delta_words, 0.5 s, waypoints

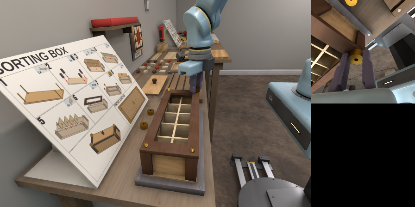R 123 213 520, -1 100 -1, 72 1 69, 23. Base. Camera 297, -3 46 89, 100 7 0

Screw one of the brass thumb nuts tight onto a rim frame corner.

R left 5 away 5 ccw 34 open 15
